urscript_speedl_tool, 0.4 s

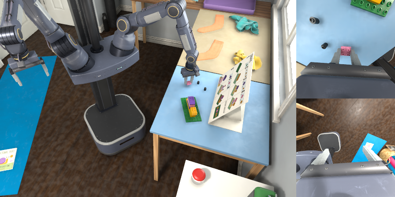R -541 704 749, 0 100 0, -86 0 -51, 110. L 245 1099 1100, 0 100 0, -97 0 -26, 31. Base. Camera 1886, -2 75 66, 100 3 0

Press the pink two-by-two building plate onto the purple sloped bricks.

speedl(in_tool([0.000, 0.000, 0.000, 0.00, 0.00, 0.00]), a=5) # right
rq_move(0) # right
speedl(in_tool([0.078, 0.024, -0.107, 0.00, 0.00, 0.08]), a=5) # left
rq_move(255) # left
set_base([0.000, 0.000, 0.000])
